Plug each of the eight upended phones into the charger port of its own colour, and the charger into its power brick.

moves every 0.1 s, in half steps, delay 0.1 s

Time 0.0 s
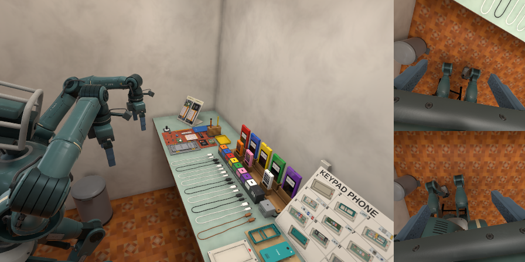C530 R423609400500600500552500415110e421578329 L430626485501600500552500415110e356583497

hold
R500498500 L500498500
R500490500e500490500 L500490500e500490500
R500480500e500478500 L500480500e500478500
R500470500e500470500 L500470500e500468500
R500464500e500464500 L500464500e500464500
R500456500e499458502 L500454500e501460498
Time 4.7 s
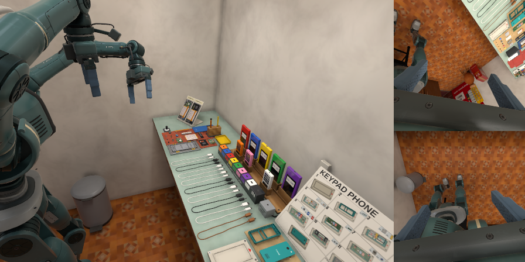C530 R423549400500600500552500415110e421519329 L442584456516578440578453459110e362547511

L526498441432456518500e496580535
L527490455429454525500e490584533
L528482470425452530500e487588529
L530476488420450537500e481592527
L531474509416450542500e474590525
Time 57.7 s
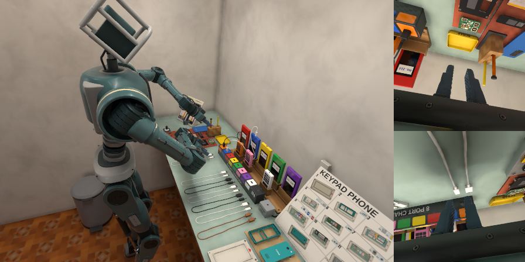C530 R518682506567571524466500594019e497629420 L521654543567570523467500594022e437590583

R494534487
R500530494
R506522500
R500510511
R496502518
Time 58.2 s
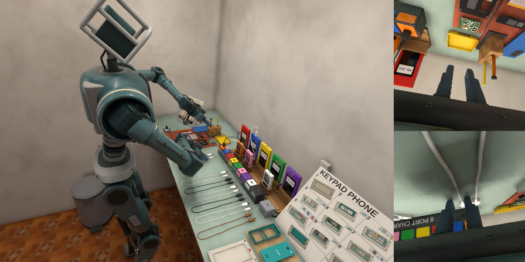C530 R518689504567570523467500594019e494632419 L521654543567570523467500594022e437590583

R501500509
R513502494
R525502496
R530502504
R533504509500502500500
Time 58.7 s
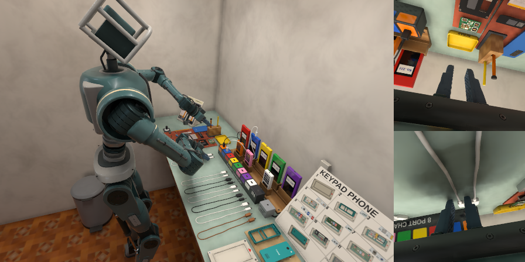C530 R521689506567571524466500594019e495631420 L521654543567570523467500594022e437590583

R531506509
R521506505
R512506502
R508506501498500499482
hold
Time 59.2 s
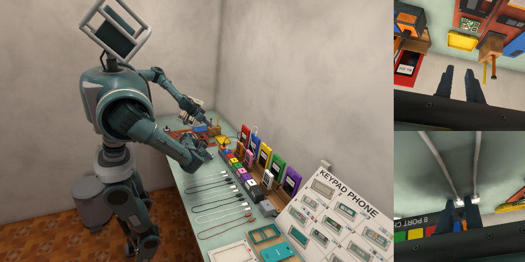C530 R524689507566571524466500594013e495630422 L521654543567570523467500594022e437590583

hold
hold
hold
hold
R502496494
R502484488 L501502498
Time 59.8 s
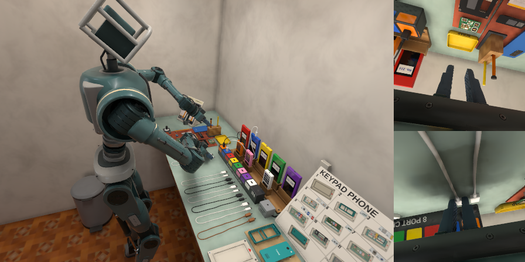C530 R525689507567571523467500594011e496630422 L521654543567570523467500594022e437590583

R502464477 L495506485e510496497
R502450458 L485512465e519506490
R506448430 L474522436
R509452408 L464534409
R511456396 L458538396500502500500
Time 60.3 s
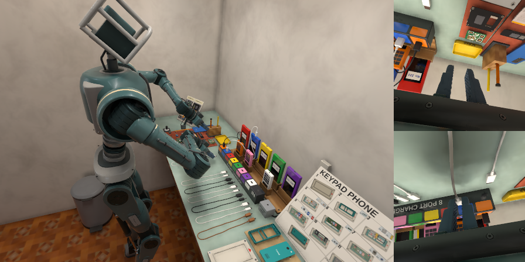C530 R527677492567571523467500594011e502626405 L516659530567570523467500594022e443595579

R511456391 L457540394
R508458393 L464546409
R508462401 L475552427
R507472426 L491558459501502503500
R506482453500500500500 L505560487
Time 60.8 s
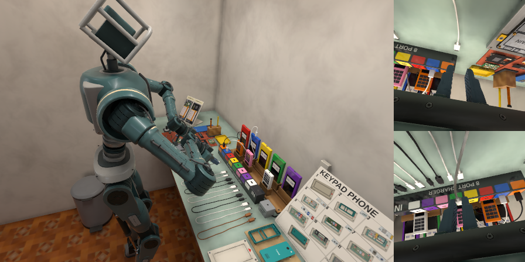C530 R529667465567571523467500594011e502616378 L508672508567571523468500595022e452610565

R503492480 L510548501
L508532503
L504514501
hold
hold
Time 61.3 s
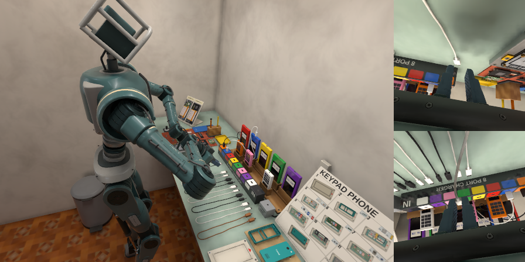C530 R529665462567571523467500594011e502615375 L510680509567571522469500595022e452613563

L513506500500488500500
L527514501500476500500
L536522500500466500500
L537524503501464498500
L530524504501476498500
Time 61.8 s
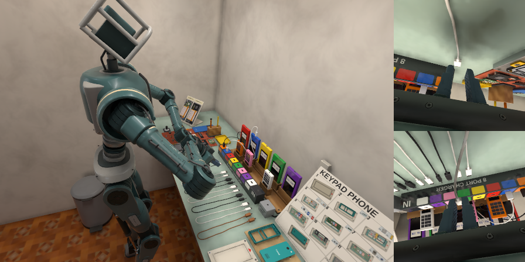C530 R529666462567571523467500594011e502615375 L517684509560571537448500585022e456618554

L523520508500488500500
L518518510
L516518510
L512516508
L508512507500500500478
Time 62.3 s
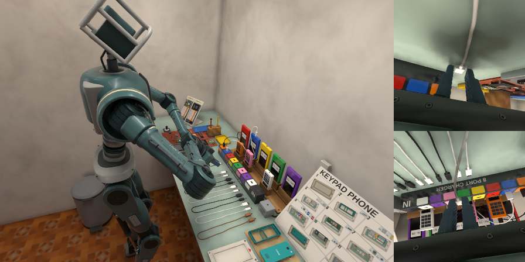C530 R529666462567571524467500594011e502615375 L522689511558571540443500582022e457620550

L505506504
L502504507500500500500
hold
hold
hold
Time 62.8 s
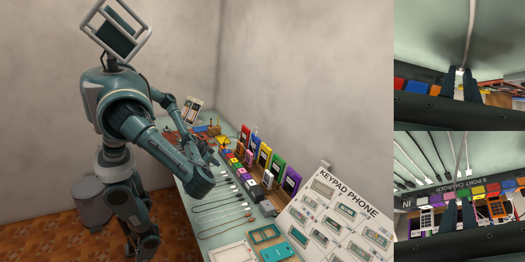C530 R529666462567571524467500594011e502615375 L523689511559570540444501583015e457620550

R507488509 L498488506e506488508
R519472519 L497464509
R532448535502502501500 L497428516498498499500
R541432546506506502500 L494404523495494496500
R540430548517518506500 L492396529482482490500
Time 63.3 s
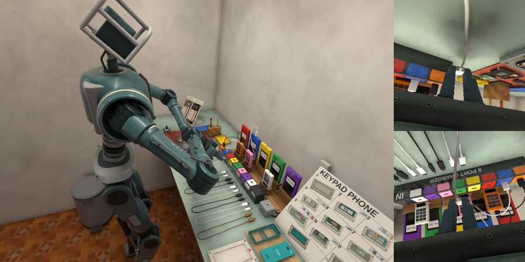C530 R535655469567571524469498595011e506612381 L521675515559571540442503581015e457613558

R535440540528532510500 L492400533469466480500
R527452531542546513500 L492404533457452472500
R523462525553556517500 L493408531448444467500
R521466524557562518500 L493410531442442465500
R521466524557562518500 L493412532442440465500
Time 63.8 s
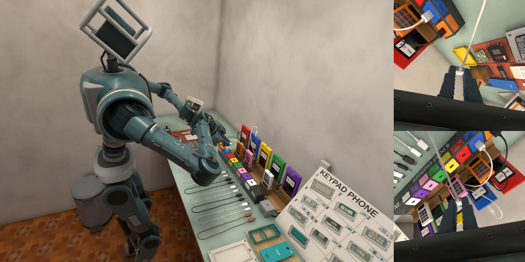C530 R543643477566571523508462592011e508614389 L519651523560571536422543546015e450609568

R521466524557562518500 L496422524442440467500
R522466523557562518500 L503438510441440469500e486510504
R525468519557562518500 L512476483440440470500
R528472516557562518500 L523514453440440470500
R535480510557562518500 L532540435440440470500
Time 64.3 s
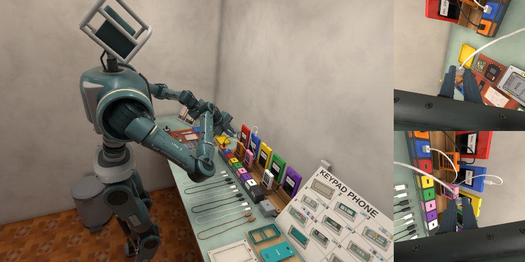C530 R550633484567571523564430531011e503624402 L521638522563572530440570460015e445617566

R541486504557562518500 L534552427440442472500
R544488503557562518500 L534556423440442472500
R544488501557562518500e486514533 L534554423439440474500
R544488501558562516500 L534554423437440474500
R546488501558562516500 L535554425439442474500
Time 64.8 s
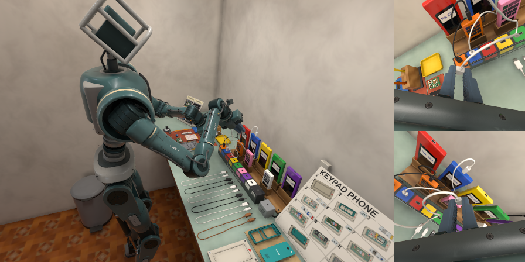C530 R560629485567571522573444460011e500628410 L530651504565572526489542410015e446632547

R544490501557562518500 L537552432444448478500
R546490501557560518500 L540546446452456481500e498520429
R547492504552554516500 L546538472469472487500
R549496507542546513500 L551528495484488492500
R551506512527530507500 L540518506492496497500
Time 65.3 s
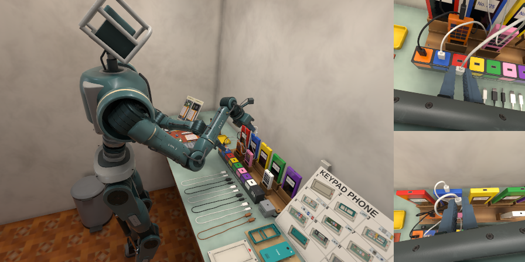C530 R575627486567571522538494408011e496628425 L542664491567571522531500405015e447640524

R550512514512514502500 L527508507
R538510511504504499500 L513502505
R525508507
R511504504
hold
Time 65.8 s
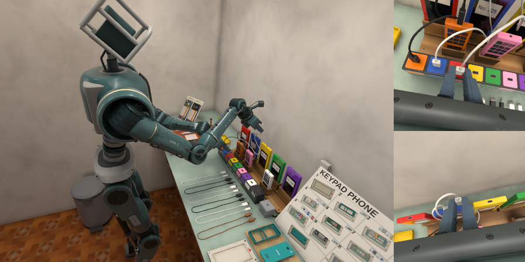C530 R584630488567571522532500405011e498625428 L546665492567571521532498405015e448639524

hold
hold
L503512503501498498500
L509522505499498496500
L513520505499498497500
L517512506
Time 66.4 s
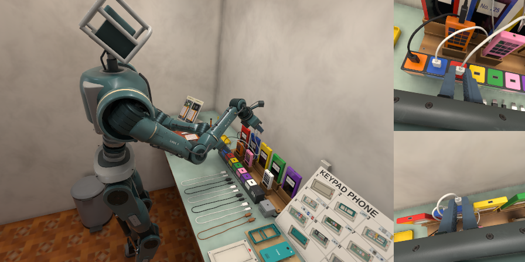C530 R584630488567571522532500405011e498625428 L547667492568570522532498405015e448639524

L513508505
L506510502
L499516502499500502500
L497524503499500504500
L494528504498498506500
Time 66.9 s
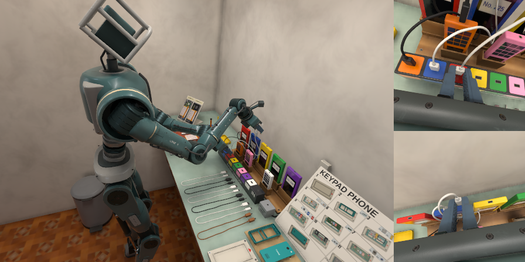C530 R583629488567570522532500405011e498625428 L549671493568570522533497406015e449638523

L494534504499498508500
L492540506500498511500
L490536505
L494522504500500506500
L499508502500500500500
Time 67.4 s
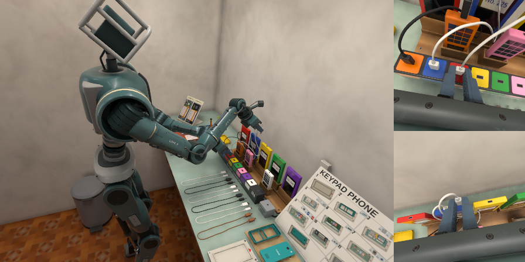C530 R583629488567570522532500405011e498625428 L549672493568570522533498406015e449639522

L500504500
hold
hold
hold
L500504500500500500511
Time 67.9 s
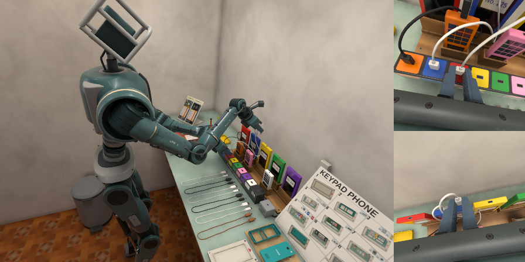C530 R584630488567571522532500405011e498625428 L549672493568569522533498406015e449639522

hold
hold
hold
L498498499
L490486499e499500510
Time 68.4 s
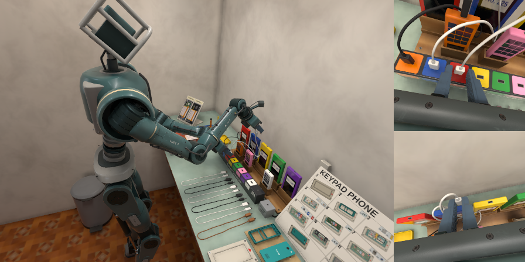C530 R584630488567571522532500405011e498625428 L549672493569569522533498406026e448639522

R499500502 L479474495
R492500512 L467456492
R482500527 L455442495
R464500553 L448430522
R449500573 L442424550
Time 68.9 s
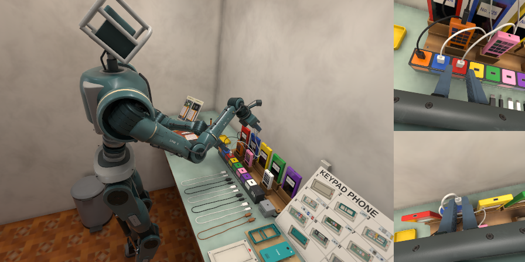C530 R581630493567571522532500405011e498625430 L541661493569569522533497406026e446640525

R440500585 L442418569e475498563
R442502586 L441414577
R458504576 L440414579
R477508566e499476534 L443418577
R507512545e517466517 L455432562
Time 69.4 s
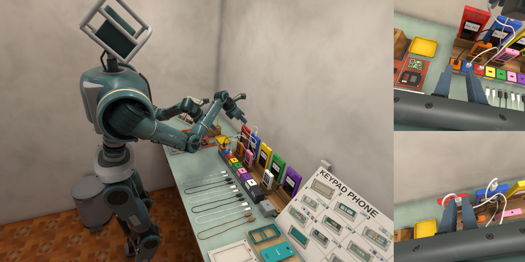C530 R567630515567571522532500405011e492623443 L524639512569569522533497406026e438640541

R531516526e519466511 L467450546
R533512514 L483474524
R521508507 L495492509500500500500
R510504501
R504502499
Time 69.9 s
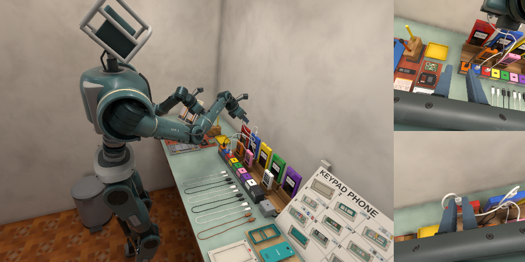C530 R573633520567571522532500405011e495615447 L518630520569569522533497406026e436638548

hold
hold
R498508499502500501500
R498518499504500499500
R499522497
R499518497
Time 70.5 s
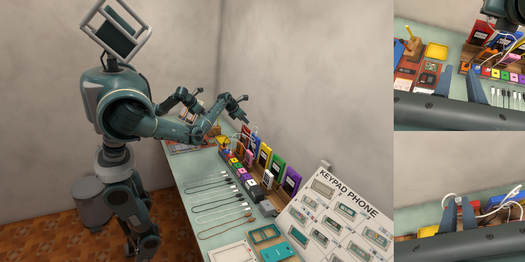C530 R573636520567570524532501405011e495617446 L518630520569569522533497406026e436638548

R500512500499500502500
R500512500
R498516499499500504500
R497524497498500506500
R498532495497502508500
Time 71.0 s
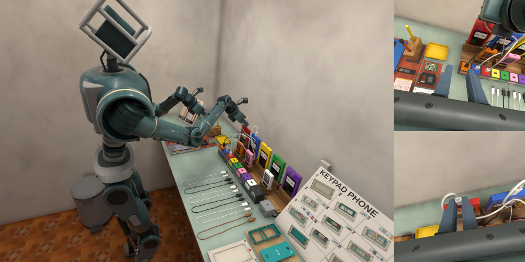C530 R573638520567570524532501405011e494617446 L518630520569569522533497406026e436638548

R498538495497502509500
R498544493494502511500
R498542493
R499524496498500506500
R503506499500500500500
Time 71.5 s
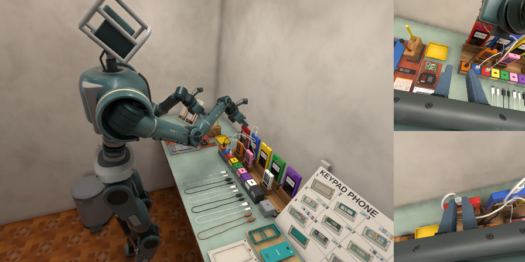C530 R572640520567571523531502405011e494618446 L517630520569569522533497406026e436638548

R504502501500500500500
hold
hold
hold
hold
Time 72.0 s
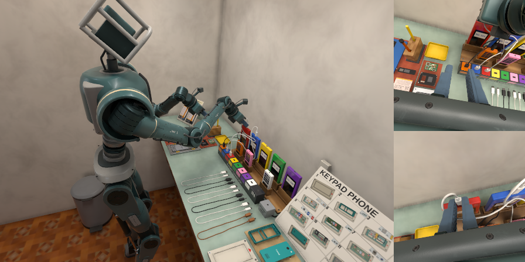C530 R573640520567570524532502405011e494618446 L518630520569569522533497406026e436638548

hold
R500502500500500500515
hold
R500500500
hold
R496494499 L497502509
R491488497 L493508525
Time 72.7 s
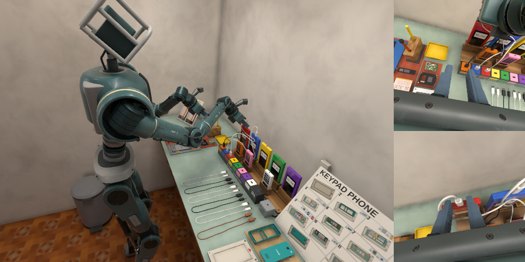C530 R573640520567570524532502405026e494618446 L518630520569569522533497406026e436638548

R481476493 L488518553
R470462489 L478528586
R464460475 L470534608
R466470452 L467536618501500503500
R475488426 L469536618503500503500
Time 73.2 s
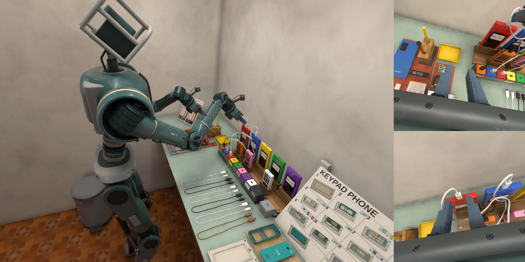C530 R566631515567570524532502405026e492624441 L512637541568570522533497406026e415636562

R482508400e494552421 L470536615e413462554
R486520385 L475530595501498503500e430464541
R487522381 L482520564e457474525
R487522381 L490512535502500501500
R487524381497498501500 L497506514
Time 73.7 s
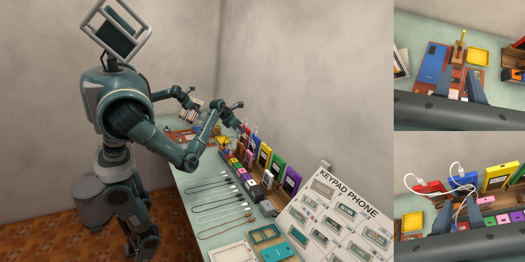C530 R561634487567570524532502405026e488638417 L506644565567571523533499406026e399628572

R487524381
R487522381 L500500500
R487522381
R487522381498500499500
R488520385
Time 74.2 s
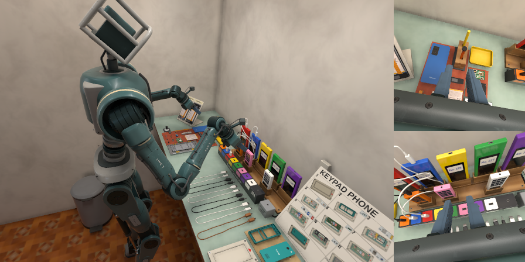C530 R557640454567570524533501406026e477643390 L506645566567571523533500406026e399627572

R488520390
R490516409497500501500
R492510438
R497506465 L500500500
R498504487500500500500
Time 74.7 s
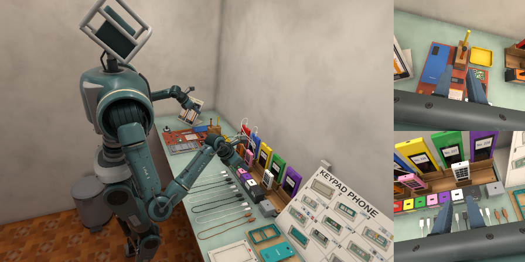C530 R554644431567571524533500406026e468641374 L506645566567571523533500406026e399628572

hold
hold
hold
B499498500
B498493499
B496486499
